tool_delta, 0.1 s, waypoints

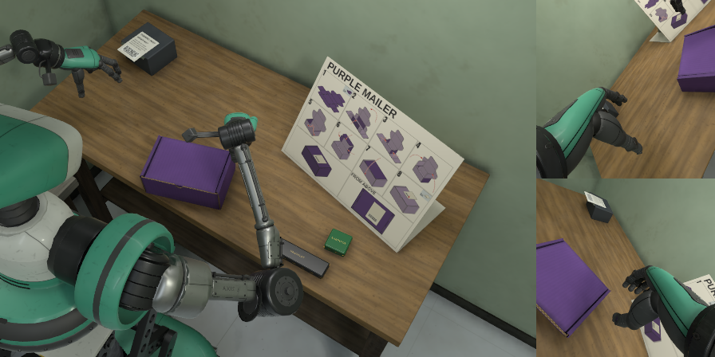R -83 1137 830, 0 100 3, -3 -3 100, 54, tips 15 12 125, 21 82 125, 4 82 125, -12 82 122, -28 85 109. L -443 1128 1020, 10 99 6, -88 12 -46, 88, tips 15 3 126, 24 -100 126, 7 -100 126, -10 -40 66, -21 -39 59. Base. Camera 2103, 0 84 54, 100 0 0

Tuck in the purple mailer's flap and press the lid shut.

R529504509501500505507t500495500i500505500m500505500r500505500l501502500 L476488506501500499487t500486501i500505501m500504500r500499498l500500499 B500500500
